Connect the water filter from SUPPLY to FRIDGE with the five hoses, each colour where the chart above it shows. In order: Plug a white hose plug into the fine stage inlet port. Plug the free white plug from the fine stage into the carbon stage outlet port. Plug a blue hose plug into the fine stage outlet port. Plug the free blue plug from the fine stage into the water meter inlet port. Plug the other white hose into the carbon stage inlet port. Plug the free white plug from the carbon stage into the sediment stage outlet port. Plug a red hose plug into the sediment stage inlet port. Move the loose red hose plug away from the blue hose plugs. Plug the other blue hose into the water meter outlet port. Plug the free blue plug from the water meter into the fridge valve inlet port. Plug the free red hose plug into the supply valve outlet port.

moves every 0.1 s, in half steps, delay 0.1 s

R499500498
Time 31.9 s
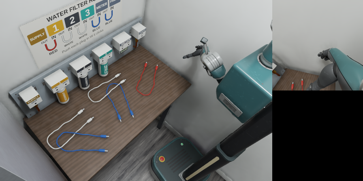C556 R596703457449569551573503569096t515488623i521606624m504606625r487607622l472604602e658724385

Rm500498500
Ri498500500m500481499r500489501l500498501
Ri496500500m500456485r500458494l502476507
Ri495500500m502444462r502436467l506446496
Ri496500500m502457456r503447447l507438468
Rm502480467r502475452l504460454
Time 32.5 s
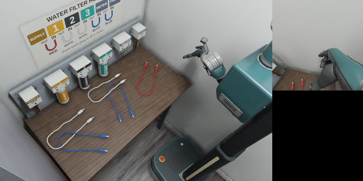C556 R596704457449569551573503568077t515488623i517605624m505554601r488552605l476565607e658724385

Rl502486464
Rm500498493
Rm500500495r500500498l501500497
Rl501500498 B500502501
Rr500500499l501500498 B500508502
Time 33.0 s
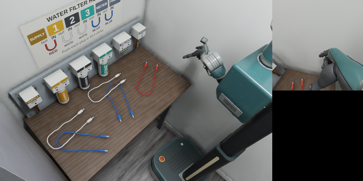C556 R596704457449569551573503568072t515488623i515605624m506543575r490540567l479538563e658724385

B500518504
Rl500500498 B500528506
B500537509
B500545511
Rl500501499 B500552512
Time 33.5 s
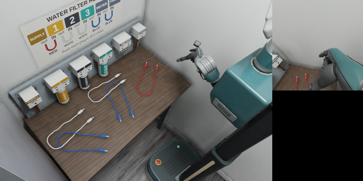C556 R584704449448569550571503570072t515488623i515605624m506544574r490540566l479538561e649724379

B500557513
B500562514
B500566516
B500569516
B500571517
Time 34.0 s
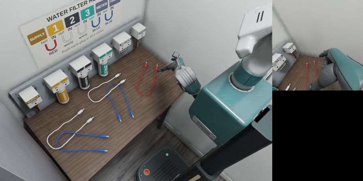C556 R556704429446569547568503573072t515488623i515605624m506544574r490540566l478539560e625724363

B500571517
B500570517
B500567516
B500563514
B500558513
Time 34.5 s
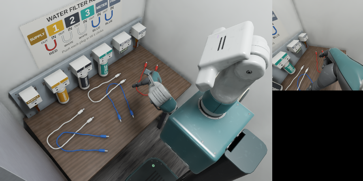C556 R524704404443570544564503577072t515488623i515605624m506544574r490540566l478539560e597724342

B500553512
B500546511
B500538510
B500529508
B500521505
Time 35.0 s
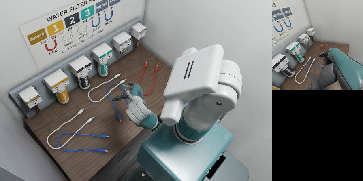C556 R502704385442570542561502580072t515488623i515605624m506544574r490540566l478539560e577724326

B500512502
hold
hold
hold
hold
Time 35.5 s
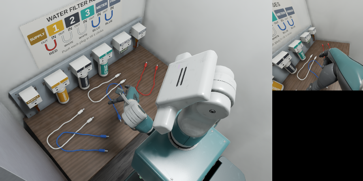C556 R499704382441569542560503580072t515488623i515605624m506544574r490540566l478539560e572724322

hold
hold
hold
R501498502503502500500
R505496509506504498500
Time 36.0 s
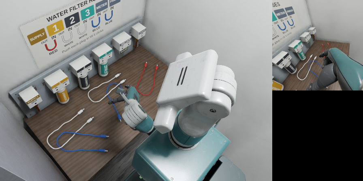C556 R499704382441569542560503580072t515488623i515605624m506544574r490540566l478539560e572724322

R509494518510504497500
R513492526516506498500e512500508
R516488533520508497500e515500509
R520484538526512494500e514500512
R523478545532512492500e518500519
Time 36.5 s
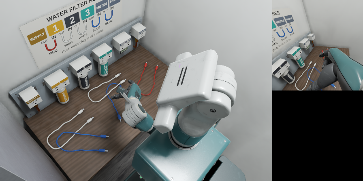C556 R503701389446565553564492576072t515488623i515605624m506544574r490540566l478539560e574724324

R526472551537512491500e523500523
R530466553541512490500e527498524
R530458553546512487500e530496528
R530452553552512484500e532496531
R527444550556510481500e535494534
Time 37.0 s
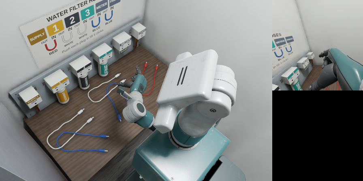C556 R510692404458547577569461561072t515488623i515605624m506544574r490540566l478539560e580724330

R523438545558506477500e537494537
R518434539563504473500e538492538
R509432531565502469500e541488542
R499436521567500465500e542484543
R486442511566496460500e541482549
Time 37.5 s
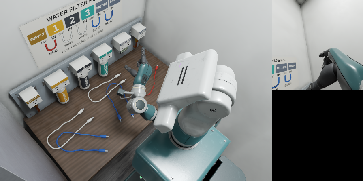C556 R515675415468509594557422527072t515488623i515605624m506544574r490540566l478539560e589722339

R473454501566492458500e540482550
R458464492563486457500e538480554
R446482484560482457500e535476557
R437500476558478454500e532472559
R432520472555476451500e530470560
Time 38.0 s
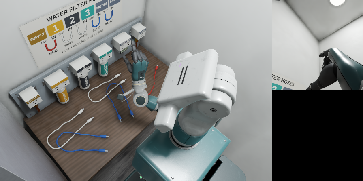C556 R505665414455473585524404482072t515488623i515605624m506544574r490540566l478539560e598717351

R430538474552474446500e529466562
R433558480548474444500e526464564
R439570485545474444500e520462563
R446570487544474449500e510466561
R446552477541470462500e489474557
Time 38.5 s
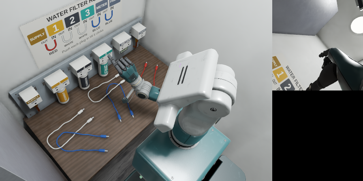C556 R488677409425470560489418445072t515488623i515605624m506544574r490540566l478539560e604710366

R437524450541458480500e461486557
R427496415540442496500e430496556
R425484386540430502500e410498557
R429488372542422498500e400494554
R440504371546420487500e396486555
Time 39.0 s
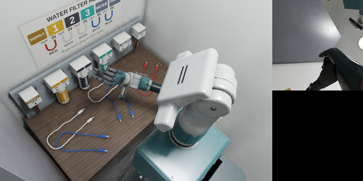C556 R470680390407466511511443418072t515488623i515605624m506543574r490540566l478539560e592707379

R452526379551420474500e394476554
R463544396557424462500e394464554
R473556414563430454500e393452552
R482558430569438452500e399442553
R494550438574444459500
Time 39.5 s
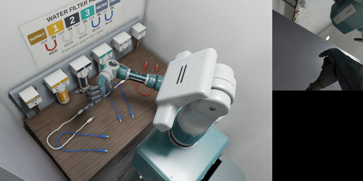C556 R460692363417504444553472420072t515488623i515605624m506543574r490540566l478539560e566701391

R508536437574448471500e421424548
R522526431566450483500e432420544
R533522433553452486500e439422536
R541522439540454483500e443426528
R547524450534456478500e444428519
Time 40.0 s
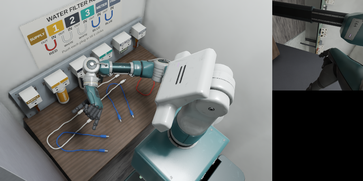C556 R466702347451554431581499441072t515488623i515605624m506543574r490540566l478539560e547683403

R550526463531460475500e444428514
R552526479530464473500e449428510
R555524492530468473500e455430508
R556522506532472472500e458428505
R555520518532474472500e460430501
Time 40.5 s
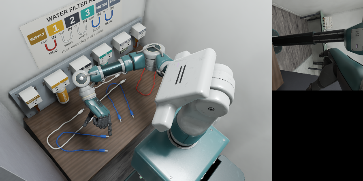C556 R480710341487578439595492469072t515488623i515605624m506543574r490540566l478539560e535665406

R554516529532478472500e466430499
R553514537532480472500e469432497
R551508544533484474500e472438494
R546504551534488475500e477440493
R540500560535492477500e482438494
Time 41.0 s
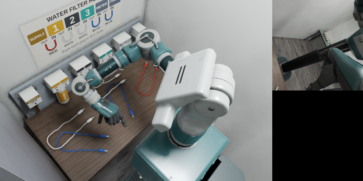C556 R494714351516592463595476481072t515488623i515605624m506543574r490540566l478539560e527648407

R531498575539496482500
R522494592547498488500e493440495
R512490611555502495500e499436496
R505486622560504501500e505436496
R499480621558504505500
